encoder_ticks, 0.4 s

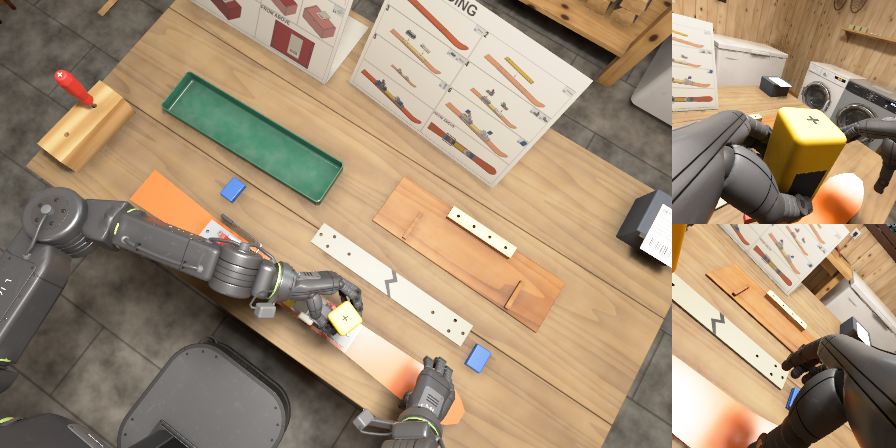R joints 122 77 -121 121 68 -60 50, 493 -321 152, 0 0 -100, 100 0 0, 74, tips 13 -4 105, 18 83 105, 3 83 106, -11 83 102, -23 81 89. L joints 80 22 -82 98 67 -32 84, 507 -156 204, -27 -80 -54, -94 33 -2, 36, tips 13 -13 105, 17 -62 105, 3 -62 106, -11 -62 102, -24 -57 92. Torso joints 650. Base. Camera 474 -145 972, 20 12 -97, 58 -81 2
3432,2927,668,3423,2824,1369,2614,74,13,-4,105,18,83,105,3,83,106,-11,83,102,-23,81,89,2961,2296,1117,3169,2806,1685,3008,36,13,-13,105,17,-62,105,3,-62,106,-11,-62,102,-24,-57,92,650,0,0,2048

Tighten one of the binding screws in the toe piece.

3432,2926,668,3421,2825,1369,2614,74,13,-4,105,18,83,105,3,83,106,-11,83,102,-23,83,88,2953,2295,1114,3167,2798,1688,3008,21,15,-41,98,17,-49,102,4,-53,103,-10,-58,101,-23,-57,92,650,0,0,2048
